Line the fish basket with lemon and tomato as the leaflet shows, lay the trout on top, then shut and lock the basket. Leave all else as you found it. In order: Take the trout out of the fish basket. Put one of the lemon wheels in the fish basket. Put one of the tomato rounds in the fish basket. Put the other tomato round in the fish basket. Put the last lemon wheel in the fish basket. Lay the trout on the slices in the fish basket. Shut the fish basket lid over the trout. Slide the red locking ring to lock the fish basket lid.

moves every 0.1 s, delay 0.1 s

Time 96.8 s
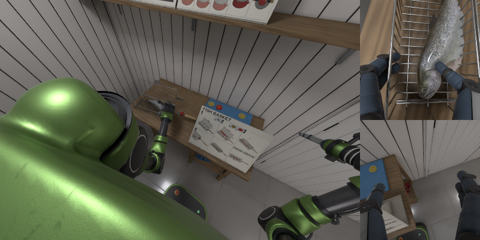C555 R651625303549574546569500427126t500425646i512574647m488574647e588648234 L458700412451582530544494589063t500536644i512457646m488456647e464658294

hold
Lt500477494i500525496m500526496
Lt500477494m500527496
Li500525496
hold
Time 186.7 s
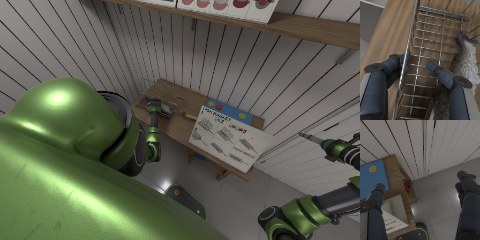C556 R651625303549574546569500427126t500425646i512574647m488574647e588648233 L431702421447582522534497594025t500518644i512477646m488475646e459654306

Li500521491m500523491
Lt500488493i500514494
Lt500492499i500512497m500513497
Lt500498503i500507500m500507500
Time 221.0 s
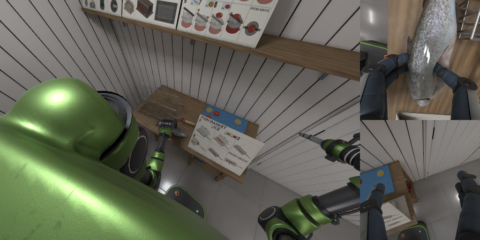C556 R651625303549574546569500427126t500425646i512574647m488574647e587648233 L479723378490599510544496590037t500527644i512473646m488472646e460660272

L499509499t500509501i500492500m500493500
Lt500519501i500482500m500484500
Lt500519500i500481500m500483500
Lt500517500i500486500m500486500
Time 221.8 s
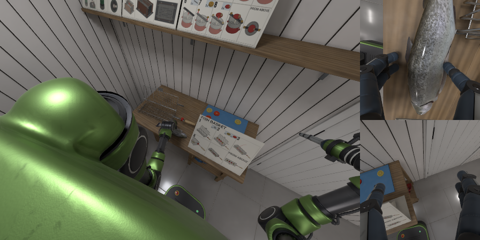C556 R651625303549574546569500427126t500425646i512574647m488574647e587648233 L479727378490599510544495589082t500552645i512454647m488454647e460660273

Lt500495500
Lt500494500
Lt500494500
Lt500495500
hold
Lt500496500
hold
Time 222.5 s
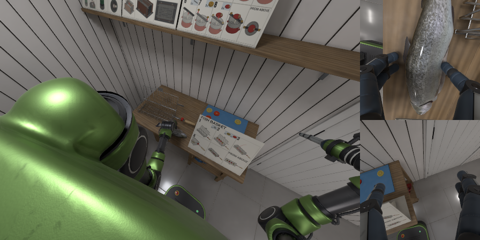C556 R651625303549574546569500427126t500425646i512574647m488574647e587648233 L479727378490599510544495589076t500547645i512454647m488454647e460660273

hold
hold
L498500499
hold
hold
L499499499
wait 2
L500489499t500501501i500498500m500498500
L500479499t500504501i500496500m500496500
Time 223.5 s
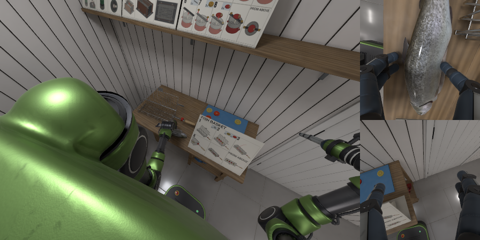C556 R651625303549574546569500427126t500425646i512574647m488574647e587648233 L479727378490599510544495589076t500546645i512454647m488454647e460660273

L500464498t500514500i500488500m500488500
L500456498t500518500i500484500m500484500
L500454499t500514499
L499460499
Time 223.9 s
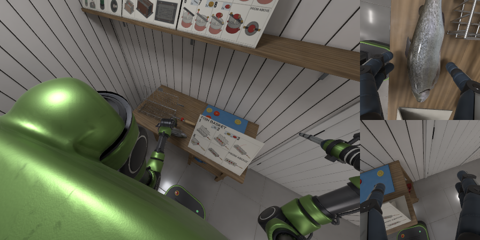C556 R651625303549574546569500427126t500425646i512574647m488574647e587648234 L479717378491599510544495589103t500561646i512441647m488441647e460660272

L499472500
hold
hold
hold
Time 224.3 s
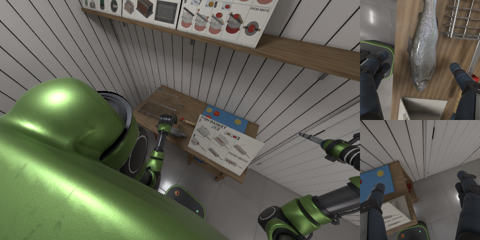C556 R651625303549574546569500427126t500425646i512574647m488574647e587648234 L479709378490599510544495589111t500565645i512437647m488437647e460660272

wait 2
Li500499500m500499500
Lt500503500i500496500m500497500
Lt500507500i500493500m500493500
Lt500509500i500491500m500491500
Lt500507500i500493500m500492500
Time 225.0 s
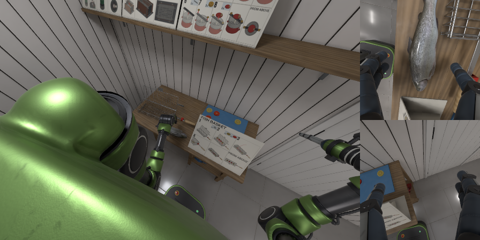C556 R651625303549574546569500427126t500425646i512574647m488574647e587648234 L479708378490599510544495589117t500568645i512433647m488434647e460660272

Lt500504500m500496500
hold
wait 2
L509493500503501498500t500491500i500508500m500509500
L519486501506503496500t500487500i500512500m500512500
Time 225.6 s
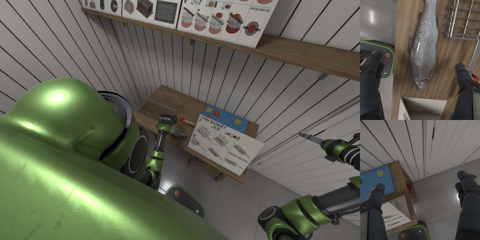C556 R651625303549574546569500427126t500425646i512574647m488574647e587648234 L479708378490599510544495589126t500575645i512426647m488426647e460660272

L532476503510506493500t500488500i500511500m500511500
L541470504510508492500t500489499i500510499m500510499
L547465507505509494500t500488500i500511500m500511500
L549464508497509498500t500488500i500511500m500511500
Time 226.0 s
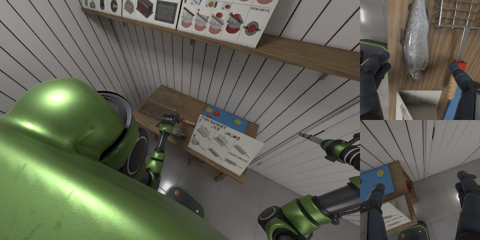C556 R651625303549574546569500427126t500425646i512574647m488574647e587648233 L487703379496598518548486587105t500561646i512439647m488439647e459660270

L546467509491508502500t500488500i500512500m500512500
L538473508489506504500t500488495i500511498m500511497
L525482505t500490493i500511493m500511493
L513489502i500505497m500506496
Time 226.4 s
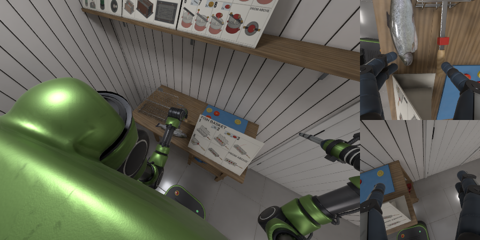C556 R651625303549574546569500427126t500425646i512574647m488574647e587648234 L501693382498599513555490583076t500546645i512453646m488453646e463660281

Lt500498500i500502500m500502500
Lt500494499i500504500m500505500
L500498499t500498499i500502499m500502499
Lt500493497i500506498m500505498
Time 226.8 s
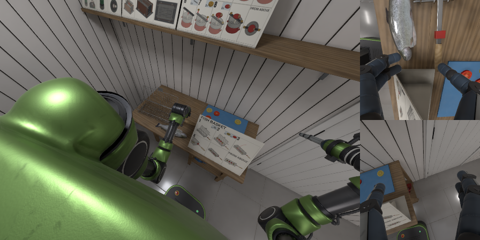C556 R651625303549574546569500427126t500425646i512574647m488574647e587648233 L504690382496599510557494582063t500540640i512459644m488460643e464659285

Lt500491497i500507498m500507498
Lt500490497i500508498m500507498 B504505497
Lt500506501i500497498m500497499 B511515493
Lm500494499 B520526487
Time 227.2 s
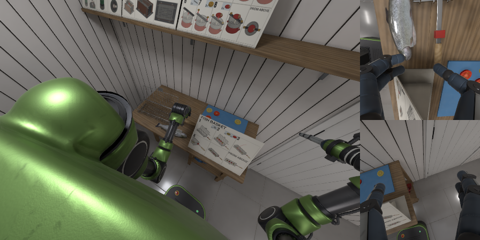C555 R651625303549574546569500427126t500425646i512574647m488574647e587648234 L505690383496599510557494582046t500530637i512467641m488467640e464659286

L497502504499500500500 B527536483
B533543479
B537549476
B540552474
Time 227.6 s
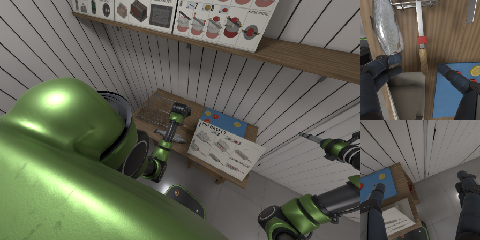C555 R650625304549574546569500427126t500425646i512574647m488574647e587648236 L504690384496599510557494582061t500539639i512462640m488462640e464659288

B540553474
B539550475
B536546477
B531540480
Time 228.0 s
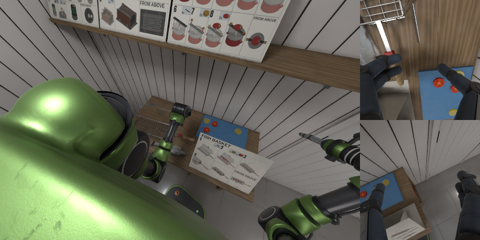C556 R651625303549574546569500427126t500425646i512574647m488574647e588648233 L505691382496600509557495582061t500540639i512461640m488461640e465659285

B524532484
B516522489
B508511494
hold
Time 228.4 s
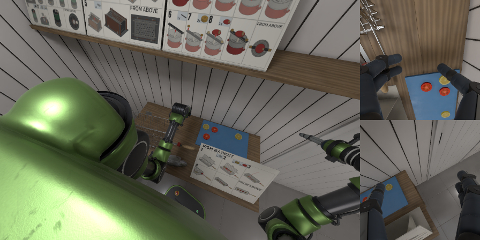C556 R651625302549574546569500427126t500425646i512574647m488574647e588648231 L505691381496600509557495582061t500540639i512461640m488461640e465659283

hold
hold
hold
hold
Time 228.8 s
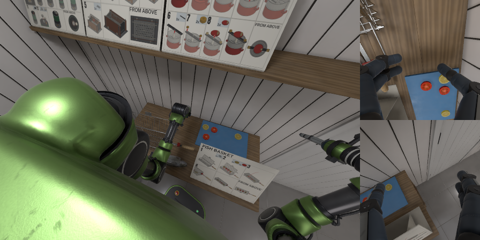C555 R651625303549574546569500427126t500425646i512574647m488574647e587648234 L504690382496599509557494582061t500540639i512461640m488461640e464659286

hold
hold
hold
hold
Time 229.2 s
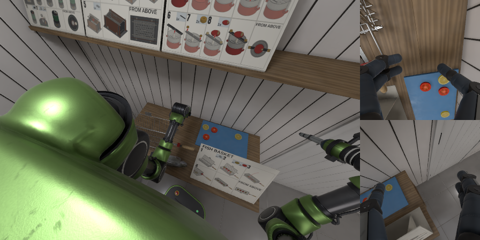C556 R651625303549574546569500427126t500425646i512574647m488574647e587648233 L505691382496600509557495582061t500540639i512461640m488461640e465659285

hold
hold
hold
hold
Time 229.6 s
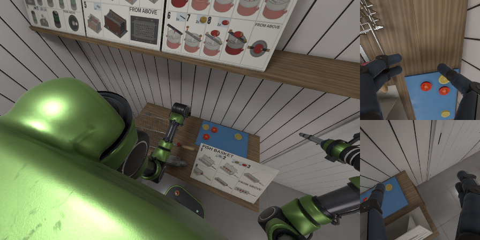C555 R651625303549574546569500427126t500425646i512574647m488574647e587648234 L505690382496599509557495582061t500540639i512461640m488461640e465659286

L511506502500503498500
L523512504499505497500
L540520507499507496500
L551525509499508495500
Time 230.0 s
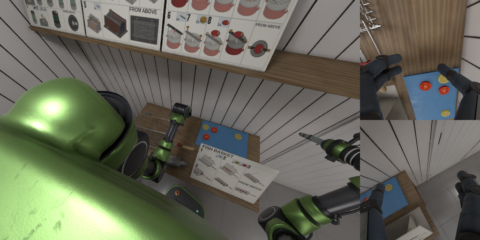C556 R651625303549574546569500427126t500425646i512574647m488574647e587648233 L507692383498600509558494581061t500540639i512461640m488461640e465659286

L558530510499509495500
L561533510500509496500
L561535510500508496500
L561536509500508497500
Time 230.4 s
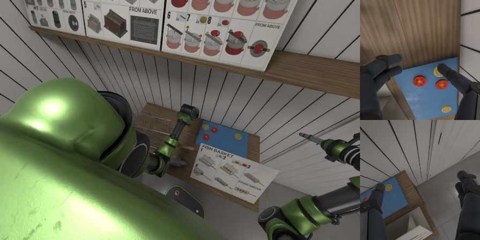C556 R651625303549574546569500427126t500425646i512574647m488574647e587648233 L524700386502600507565493576061t500540639i512461640m488461640e470658293

L560538509500508497500
L557539508500509498500
L549539507500508498500
L539535505499508499500
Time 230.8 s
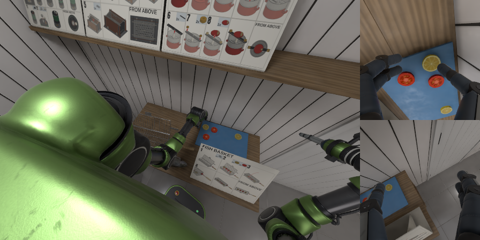C556 R651625303549574546569500427126t500425646i512574647m488574647e587648233 L542712389505600507571492570061t500540639i512461640m488461640e478654301

L525525502
L513513501500503499500
L504505499
hold
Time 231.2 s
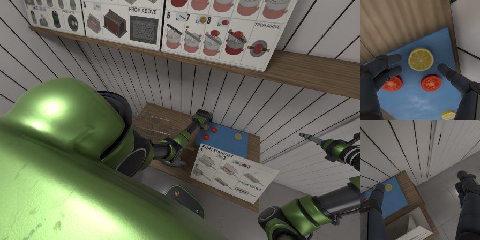C556 R650625303549574546569500427126t500425646i512574647m488574647e587648233 L552721391506600505575492565061t500540639i512461640m488461640e484650307

hold
hold
L500507501
L501514501
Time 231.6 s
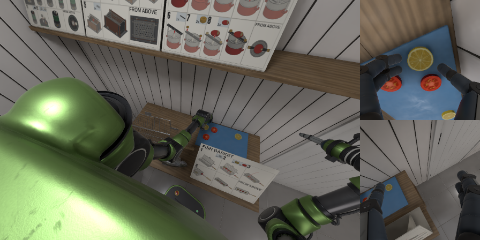C556 R651625303549574546569500427126t500425646i512574647m488574647e587648233 L553721391507600506576491565061t500540639i512461640m488461640e485650308

L501518501
L500518500t500496494i500504494m500504494
L500514500t500488491i500512491m500512491
L499510500i500512492m500512492
